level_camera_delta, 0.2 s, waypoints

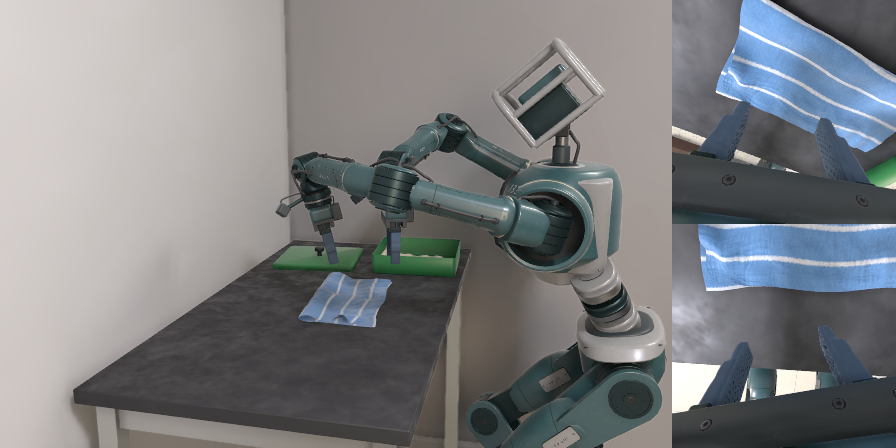R 128 385 1518, 0 100 0, -4 0 100, 66. L -13 383 1516, 24 97 1, -4 0 100, 66. Base. Camera 1300, 0 20 98, 100 1 0

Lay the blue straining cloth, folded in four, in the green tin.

R499500500500500500500 L500501500500500500500 B513519449
